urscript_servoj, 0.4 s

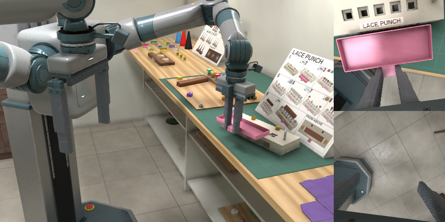R joints -1 116 21 119 -58 92 -145, 400 -451 1072, 0 0 -100, 0 -100 0, 128. L joints 109 21 -112 96 -73 74 126, 610 71 881, 0 0 -100, 84 -55 0, 27. Torso joints 588. Base. Camera 774 -987 1382, -32 86 -39, 94 35 0
servoj([-0.0234, 2.0246, 0.3601, 2.0798, -1.0157, 1.6129, -2.5314]) # right
rq_move(0) # right
servoj([1.9066, 0.3695, -1.9603, 1.6810, -1.2770, 1.2866, 2.2002]) # left
rq_move(202) # left
set_torso([0.588])
set_base([0.000, 0.000, 0.0000])

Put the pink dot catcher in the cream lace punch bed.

servoj([-0.0244, 2.0251, 0.3604, 2.0794, -1.0156, 1.6125, -2.5316]) # right
servoj([1.8893, 0.3691, -1.9715, 1.6844, -1.2938, 1.2700, 2.2179]) # left
rq_move(255) # left
set_base([0.000, 0.000, 0.0002])
